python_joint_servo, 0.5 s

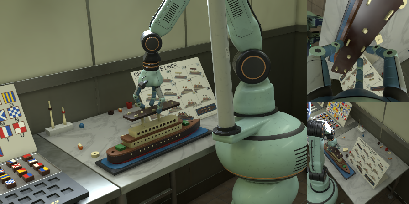R joints -44 8 132 -16 32 56, 266 239 1000, 11 0 -99, 99 1 11, 54, tips 0 -47 147, 21 20 144, -21 20 144. Torso joints 304. Base. Camera -776 1048 1430, 75 -59 -30, -63 -77 -6
arm.servo_j([-0.774, 0.142, 2.308, -0.276, 0.556, 0.986])
arm.gripper.move(0.054)
arm.move_thumb(0.000, -0.047, 0.147)
arm.move_index(0.021, 0.020, 0.144)
arm.move_middle(-0.021, 0.020, 0.144)
torso.move(0.304)
base.move(0.000, 0.000, 0.000)

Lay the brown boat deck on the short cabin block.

arm.servo_j([-0.767, 0.238, 2.335, -0.342, 0.438, 1.055])
arm.gripper.move(0.039)
arm.move_thumb(0.000, -0.028, 0.143)
arm.move_index(0.015, 0.007, 0.140)
arm.move_middle(-0.015, 0.007, 0.139)
